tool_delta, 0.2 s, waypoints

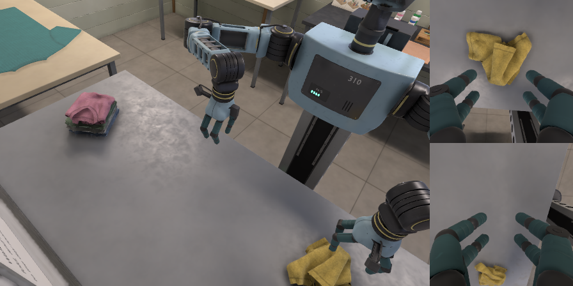R 57 566 556, -1 100 -1, 59 2 81, 40, tips 19 -28 131, 19 28 131, -19 28 131, -19 -28 131. L 380 604 227, 0 100 0, -83 0 56, 69, tips 18 43 131, 19 -43 131, -19 -43 131, -19 42 131. Base. Camera 787, 6 74 67, 100 -9 0

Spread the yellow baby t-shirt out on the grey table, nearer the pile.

R472508499499500506501t500500500i500500500m500500500r500500500 L508501498500500500501t500500500i500500500m500500500r500500500 B500500500
